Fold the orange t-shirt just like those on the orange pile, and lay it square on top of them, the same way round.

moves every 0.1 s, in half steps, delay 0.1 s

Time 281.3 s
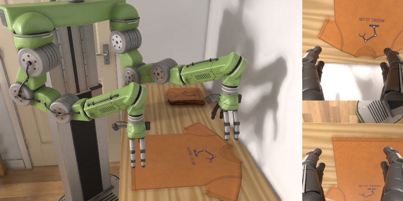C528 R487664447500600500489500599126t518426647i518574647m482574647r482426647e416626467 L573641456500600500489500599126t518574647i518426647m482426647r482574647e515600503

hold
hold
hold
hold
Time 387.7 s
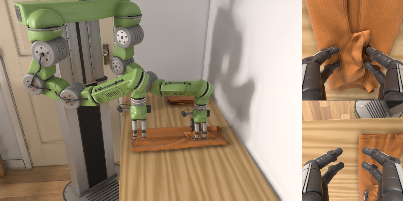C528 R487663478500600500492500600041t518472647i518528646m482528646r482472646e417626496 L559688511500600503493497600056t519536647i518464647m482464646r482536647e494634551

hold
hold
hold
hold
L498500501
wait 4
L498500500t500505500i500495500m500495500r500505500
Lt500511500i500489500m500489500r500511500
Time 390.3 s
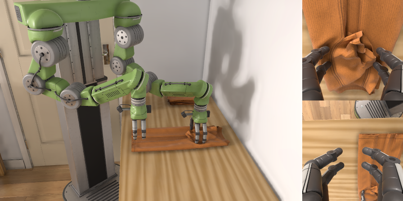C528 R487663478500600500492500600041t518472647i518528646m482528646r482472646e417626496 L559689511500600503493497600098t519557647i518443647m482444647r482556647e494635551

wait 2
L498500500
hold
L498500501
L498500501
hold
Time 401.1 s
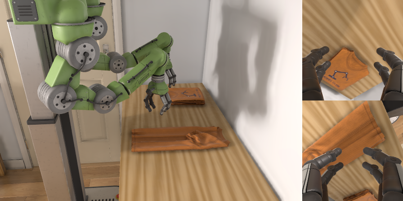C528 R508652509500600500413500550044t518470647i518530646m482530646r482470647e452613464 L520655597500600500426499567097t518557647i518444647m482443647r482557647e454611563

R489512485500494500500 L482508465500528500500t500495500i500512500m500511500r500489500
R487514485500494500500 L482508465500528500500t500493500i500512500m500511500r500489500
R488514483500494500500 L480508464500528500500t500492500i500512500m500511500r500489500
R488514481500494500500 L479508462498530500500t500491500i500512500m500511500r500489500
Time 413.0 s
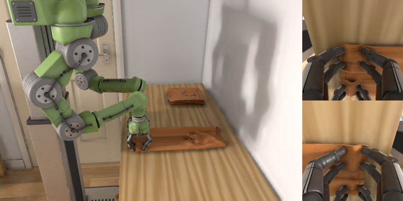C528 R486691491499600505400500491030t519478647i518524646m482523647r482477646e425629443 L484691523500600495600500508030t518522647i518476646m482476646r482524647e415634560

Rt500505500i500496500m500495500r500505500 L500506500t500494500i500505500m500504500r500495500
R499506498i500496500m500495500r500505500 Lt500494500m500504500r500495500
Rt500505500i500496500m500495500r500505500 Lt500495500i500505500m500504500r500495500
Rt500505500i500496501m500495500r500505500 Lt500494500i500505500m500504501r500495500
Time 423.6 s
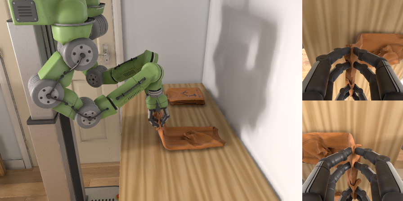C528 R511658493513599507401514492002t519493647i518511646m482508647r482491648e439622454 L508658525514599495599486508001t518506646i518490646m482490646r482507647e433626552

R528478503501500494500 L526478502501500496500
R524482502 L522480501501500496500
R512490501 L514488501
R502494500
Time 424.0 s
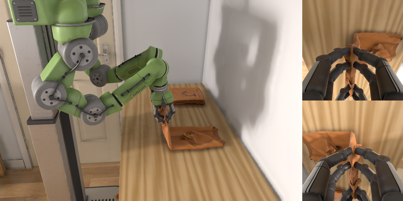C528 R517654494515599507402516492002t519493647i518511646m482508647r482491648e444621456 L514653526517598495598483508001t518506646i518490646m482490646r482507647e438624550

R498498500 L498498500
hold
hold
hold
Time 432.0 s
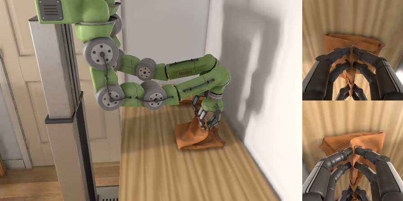C528 R567668498486599505401487492002t519494647i518512646m482509647r482491647e503612471 L565668530487599493599513509001t518506646i518489646m482489646r482507647e497614546

R526532502501500506500 L526530502499500506500
R524530502501500506500 L524530502499500506500
R522530501499500506500r500542470 L522530501499500506500
R520528501499500506500 L520528501499500506500
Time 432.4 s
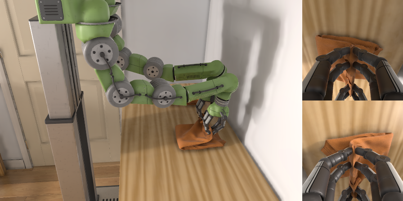C528 R572674498481598505402481492002t519494647i518512646m482509647r482491647e509611472 L570674530482598492598519508001t518506646i518489646m482489646r482507646e503613546

R518528500501500506500 L518528502501500506500
R516526500501500504500 L516526502501500504500
R514524501499502504500 L514524501499500504500
R512520501499500504500 L512520501499500504500
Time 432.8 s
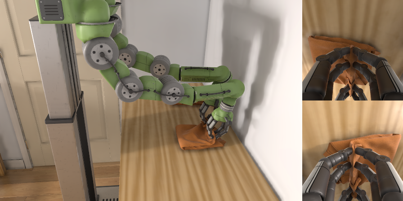C528 R577681499476597504403476492002t519494647i518512646m482509647r482491647e517609474 L574681531477597492597524508001t518506646i518489646m482489646r482507646e511611545

R508516500 L510516500
R504508499500500500500 L504508501
hold
hold
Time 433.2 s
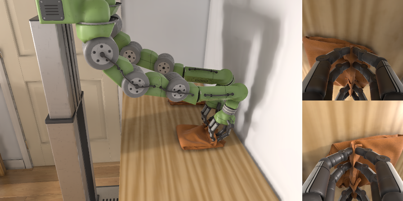C528 R579684499474596504404474492002t519494647i518512646m482509647r482491647e522606475 L576684531475596492596526508001t518506646i518489646m482489646r482507646e516608545

R494498501500500500500
hold
hold
hold
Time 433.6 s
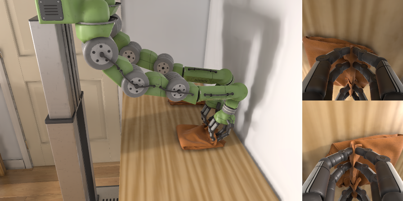C528 R579684499474596504404474492002t519494647i518512646m482509647r482491647e522606475 L576684531475597492596525508001t518506646i518489646m482489646r482507646e516608545

hold
L496498501
R497496497
L496498501500500502500
hold
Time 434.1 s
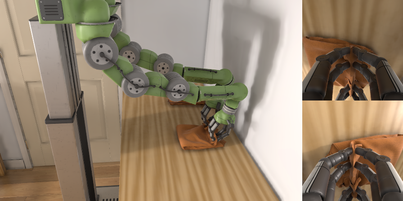C528 R579684499474596504404474492002t519494647i518512646m482509647r482491647e522606475 L576684531475596492596526508001t518506646i518489646m482489646r482507646e516608545

hold
R496498499
hold
hold
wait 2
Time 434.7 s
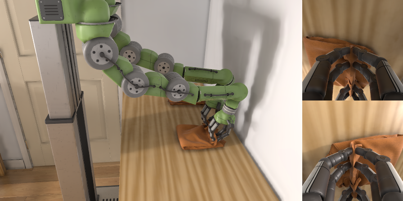C528 R579684499474596504404474492002t519494647i518512646m482509647r482491647e522606475 L576684531475596492596526508001t518506646i518489646m482489646r482507646e516608545

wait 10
R498504500t500528482i500461475m500460472r500540472 L500502500t500474483i500539474m500537475r500462473
R500510500t500514490i500476486m500475484r500525484 L502508500t500487492i500524486m500523487r500478486
R500510500t500491498i500501497m500503496r500497496 L502510500t500510499i500498498m500498498r500505498
R500508500t500478500i500516500m500519499r500481499 L500508500500500498500t500522501i500483500m500483500r500521500
Rt500477500i500520501m500522500r500478500 Lt500524501i500479501m500480501r500523501
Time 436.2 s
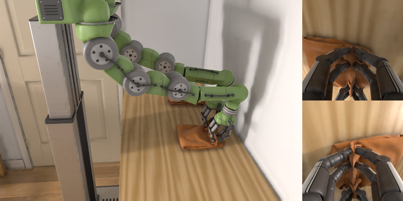C528 R579685499474596504404474492004t519492646i518511645m482510646r482491646e524605475 L577685531474596492596526508002t518508645i518490646m482489646r482508646e518607545

Rt500482501i500519502m500522501r500478501 Lm500481501r500521501
Rt500494500i500508501m500509501r500491501 L496496499t500506500i500492500m500492500r500509500
R496496499t500500501i500501500m500501500r500499500 L496496499t500499500m500499500r500501500
R496494499t500502500 L496494499t500498500
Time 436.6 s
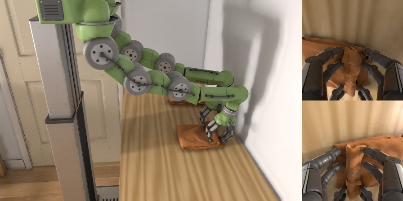C528 R579686499474596504404474492046t519469646i518530646m482531646r482469646e524605475 L577686531475597492596526508045t518531646i518470647m482470646r482531646e517608545

R496492499m500498500r500502500 L496492499
R496492499 L496492499
R498488500 L496490501
R496484499500500498500 L496486501500500498500
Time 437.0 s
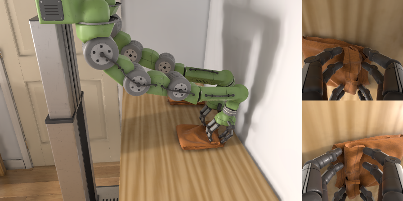C528 R580685499474596504404474492043t519471646i518529646m482529646r482471646e524605475 L577685531475597492596525508043t518529646i518471646m482471646r482529646e517607545

R494482499501500496500 L496482501501500496500
R494480499501500494500 L496478499501500494500
R494476499500500492500 L494474499500500492500
R494472499500500490500 L494472499500500490500
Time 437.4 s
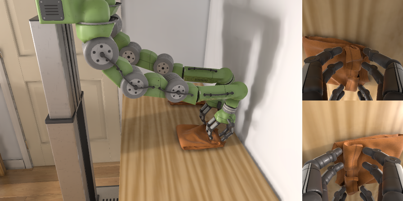C528 R580682499477597504403477492043t519471646i518529646m482529646r482471646e521607474 L577682531478597492597523508043t518529646i518471646m482471646r482529647e515609545

R494470501501500488500 L492472500501500488500
R492470500501500486500 L492470500501500486500
R490472498501500486500 L490472500501500486500
R490474498501500486500 L490472500501500486500
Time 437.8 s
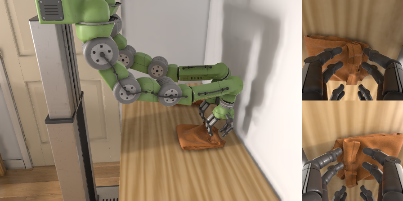C528 R579676499486599505401486492043t519471646i518529646m482529646r482471646e514611473 L576676531487599493599514509043t518529646i518471646m482471646r482529647e508613545

R488476499501500486500 L488478499501500486500
R488482499501500488500 L488482499501500488500
R488488499501500488500 L488488499501500488500
R492494500 L492492498
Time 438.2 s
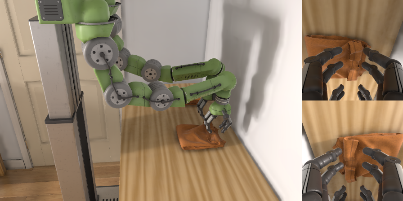C528 R577671499496600506400497492043t519471646i518529646m482529646r482471646e506615471 L575672531497600494600503509043t518529646i518471646m482471646r482529647e500617546

L494498499
R498500500
hold
hold
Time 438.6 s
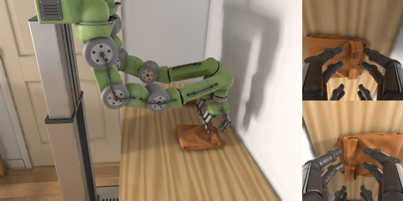C528 R577671499499600506400500492043t519471646i518529646m482529646r482471646e504616471 L574671530501600494600500509043t518529646i518471646m482471646r482529647e498618546

hold
R494498499501500496500 L496498499501500496500
R494498501502500490500 L494498499500500492500
R492500500501500488500 L491500496499500487500
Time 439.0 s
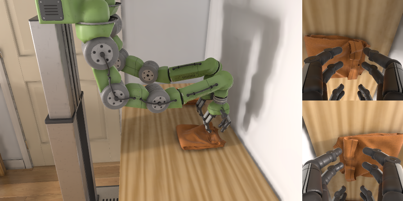C528 R576671499500600506400500492043t519471646i518529646m482529646r482471646e503617470 L574671530501600494600499509043t518529646i518471646m482471646r482529647e497618546

R492500500501500486500 L491502496499502485500
R490504500504500484500 L491504496500502484500
R490506500504500483500 L491504496500500484500
R492506498504500483500 L491506496498500481500
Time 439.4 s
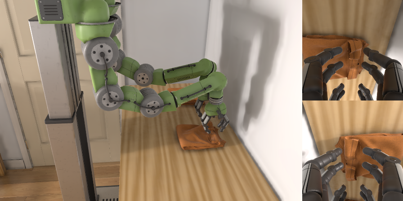C528 R575671499510599508401511492043t519471646i518529646m482529646r482471646e497621469 L573671530511599494599489508043t518529646i518471646m482471646r482529647e491623546

R494508499505498481500 L493508496499500479500
R494512501503500480500 L495512497499500479500
R492514500503500480500 L495516497498502481500
R494516499505500481500 L494518499498502481500
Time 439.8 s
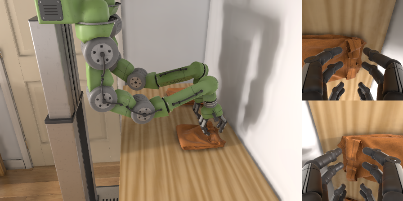C528 R574674499525596511404526492043t519471646i518529646m482529646r482471646e486628466 L572674529527596493596474508043t518529646i518471646m482471646r482529647e480630547

R496518499504500483500 L496520499500500482500
R498526500502500484500 L496526499500500484500
R498534501501500486500 L498532500501500486500
R498534500501500488500 L498534501501500488500
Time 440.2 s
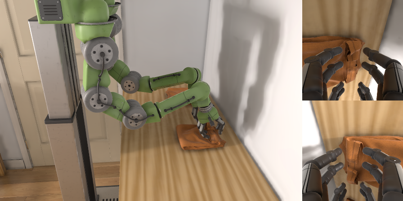C528 R574678499535593513407536493043t519471646i518529646m482529646r482471646e481632464 L572678529537593493593463507043t518529646i518470646m482471646r482529647e474634548

R498526500500500490500 L500526500500500490500
R504514499 L504514501
R510504500 L510504500
R516500500 L516498502
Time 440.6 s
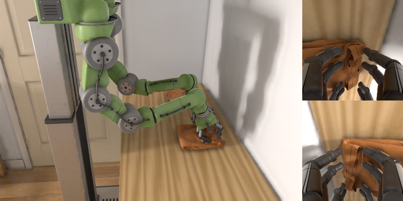C528 R575683499541590513410543493043t519471646i518529646m482529646r482471646e478635463 L573683529543590493590457507043t518529646i518470646m482471646r482529647e471636549

R518500502 L518500502
R518498502 L518498502
R518496500 L518498500
R518494500 L518494500
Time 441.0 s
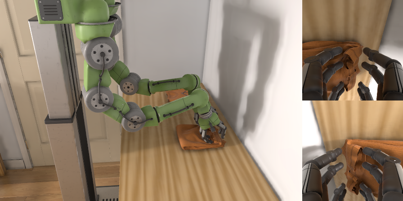C528 R579683499541590513410542493043t519471646i518529646m482529646r482471646e481634464 L577684529543590493590457507043t518529646i518470646m482471646r482529647e474635548

R518492502 L518492502
R518490502 L518488502
R518486500 L518488502
R518486500 L520486501500500500500
